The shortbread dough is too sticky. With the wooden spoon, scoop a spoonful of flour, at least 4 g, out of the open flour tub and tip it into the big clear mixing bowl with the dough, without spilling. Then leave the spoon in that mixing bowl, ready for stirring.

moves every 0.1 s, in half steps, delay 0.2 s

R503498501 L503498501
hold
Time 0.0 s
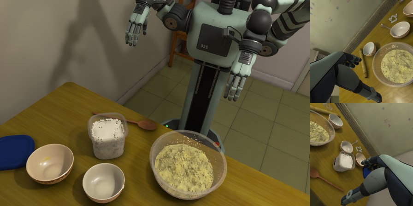C540 R497611475500600499460499408081t513490603i518589604m503590605r489590602e481571556 L570614413500600501540500592080t513510603i518411604m503411605r489410602e640556469

Ri501500500r500491501
Rm501500500r500464495
Ri502500500m502500500r502446473
Rr502456456 L502500504
Rr502479460
hold
L503498501
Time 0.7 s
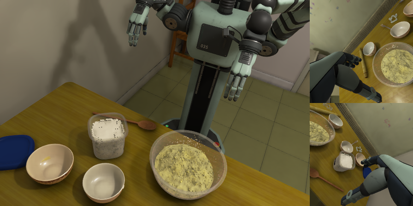C540 R497611475500600499460499408081t513490603i520589604m505590605r491537579e481571556 L570614413500600501540500592080t513510603i518411604m503411605r489410602e640556469

Ri500499501r500500497
R501506502t500503501i500497501m500496500
R500514500500498500500t500506502i500494502
R500536496500496500500t500517503i500490502m500491501r500500498
R497560490498494501500t500501500i500499499m500498500r500501500
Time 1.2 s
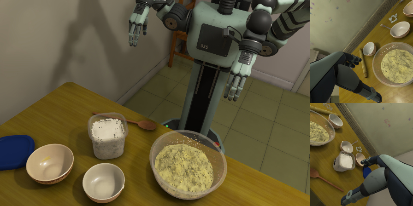C540 R497611475500600499460499408081t513490603i520587605m505589605r491533556e481572556 L570614413500600501540500592080t513510603i518411604m503411605r489410602e640556469

R492582486498492501500t500501500i500500499m500497500
R491596484500490500500t500499499i500500499m500496500r500500501
R493602483500490500500i500496500m500496500
R493604483498490501500t500503500m500495500
R493604483498490501500t500505500i500494500m500494500
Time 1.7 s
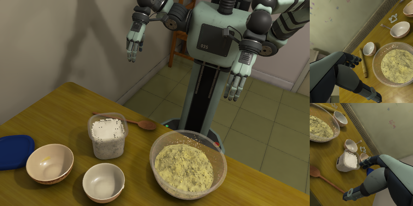C540 R495629472500600499466499406072t513497605i520581606m505582606r491534555e475579554 L570614413500600501540500592080t513510603i518411604m503411605r489410602e640556469

R493602483498490501500t500508500i500496500
R492602482497490499500t500510500i500494500m500495500e478556476
R490600482499492498500t500509500m500495500e479556478
R492598486500494500500t500508500i500494500m500495500
R496596489498494501500t500502500m500495500
